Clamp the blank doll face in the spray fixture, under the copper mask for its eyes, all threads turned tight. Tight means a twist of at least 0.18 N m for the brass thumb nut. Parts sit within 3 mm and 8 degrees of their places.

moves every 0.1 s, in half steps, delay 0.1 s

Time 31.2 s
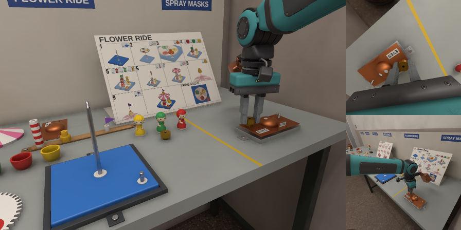C521 R547559380500600500400500499024

R500502502500658500500
R501502502500656500500
R501502502500656500500
R500502503500656500500
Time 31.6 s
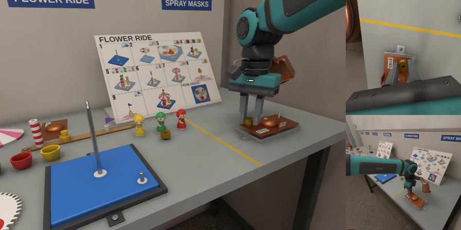C521 R547559380499600500431500572024

R501502503500658500500
R501502503500658500500
R502502502500658500500
R502500502500658500500
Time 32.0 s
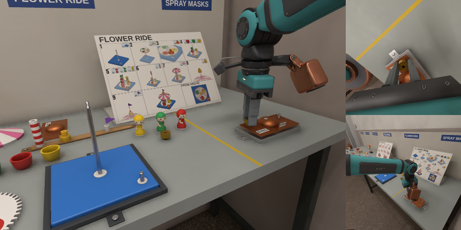C521 R547559380500600500505500600024

R502500501500658500500
R501500502500638500500
R501500502500596500500
R502500501500554500510
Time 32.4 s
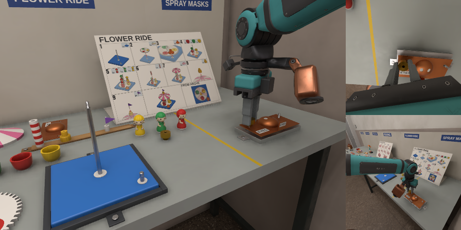C521 R547560381500600500576500565024

hold
hold
hold
R500496496500480500500
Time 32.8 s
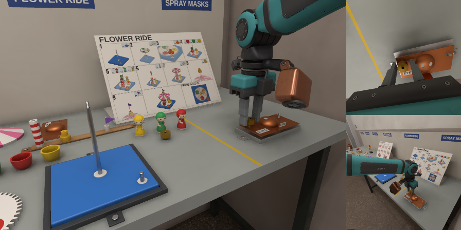C521 R547560381500600500589500546034

R500498496500438500500
R499498497500394500500
R499496497500364500500
R500496497500350500500
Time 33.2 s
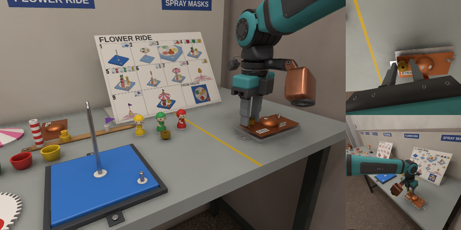C521 R547560381500600500576500565034

R500496497500346500500
R499496498500344500500
R499496498500344500500
R500496498502344500500
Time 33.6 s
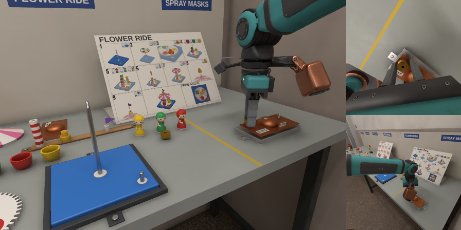C521 R547560381500600500508500600034

R500496498502344500500
R501496498502344501500
R501496498500344500500
R500498497500344500500
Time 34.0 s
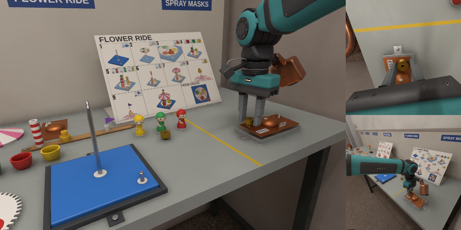C521 R547560381500600500440500580034

R500498497500344500500
R499496498501344502500
R500496498502344502500
R500496498502344502500
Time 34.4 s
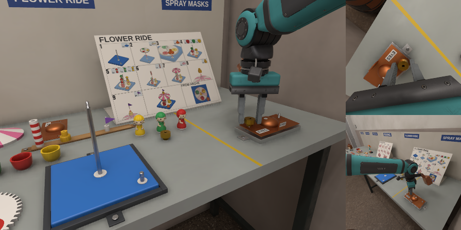C521 R547560381500600499400500501034

R500496498502344500500
R501496498500344500500
R501496498500344500500
R500498500500344500500
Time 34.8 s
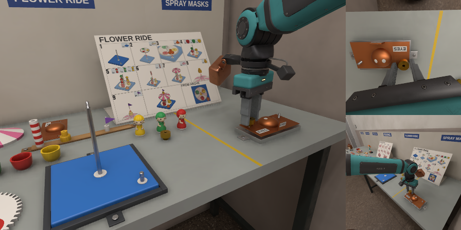C521 R547559381500600500431500428034

R499498498500344500500
R499498498500344500500
R500498498500344500500
R500498498500344500500
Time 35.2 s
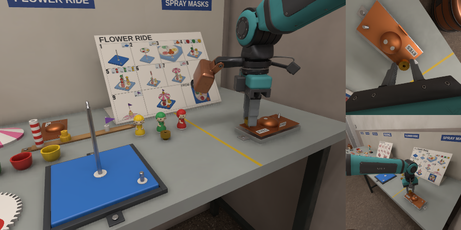C521 R547559381500600500495500400034

R501498498500346500500
R501498498498346499500
R501496498498344499500
R500496500499346498500
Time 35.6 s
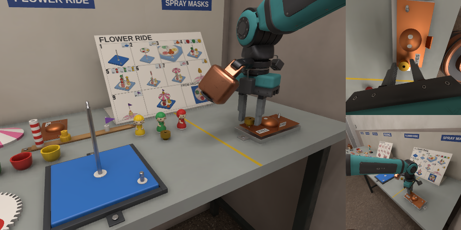C521 R547559381500600500576501435034

R499496498500378500500
R499498498500422500466
R500498498500462500500
hold
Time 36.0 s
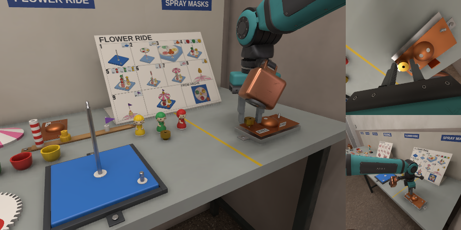C521 R547559381500600500600500495034

hold
hold
hold
R500498498500546500500
R500498498500590500500
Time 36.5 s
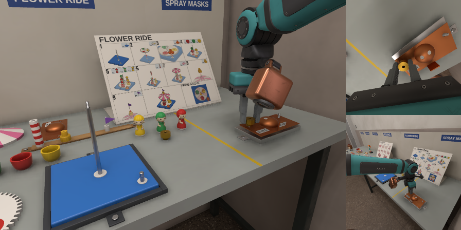C521 R547559381500600500600500505026

R500498498500632500500
R500498498500648500500
R499498498500654500500
R499498498500654500500
